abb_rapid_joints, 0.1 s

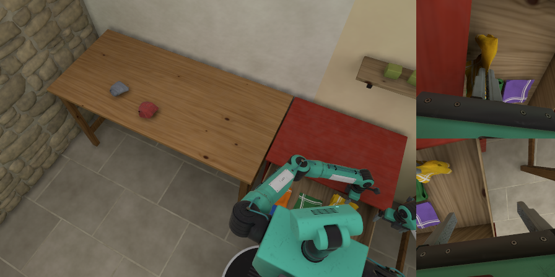R joints 30 61 -35 123 68 -102 46, 453 -345 914, -1 0 -100, 1 -100 0, 108. L joints 71 -12 -101 51 93 -79 -27, 547 -174 785, -24 0 -97, -97 0 24, 3. Torso joints 667. Base. Camera -273 174 2385, 44 27 -85, 47 -88 -4
T_ROB_R: MoveAbsJ [29.8,60.8,-35.1,122.8,67.7,-102.0,46.1], vmax, fine, tool0;
T_ROB_R: g_MoveTo 108.0;
T_ROB_L: MoveAbsJ [71.5,-12.5,-101.5,50.7,93.3,-78.8,-26.7], vmax, fine, tool0;
T_ROB_L: g_MoveTo 3.3;
Set_torso [666.8];
Set_base [0.0,0.0,0.0];

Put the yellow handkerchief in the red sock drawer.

T_ROB_L: MoveAbsJ [69.6,-15.3,-99.0,41.9,97.4,-84.1,-33.2], vmax, fine, tool0;
T_ROB_L: g_MoveTo 0.0;
Set_base [0.0,-0.1,0.0];
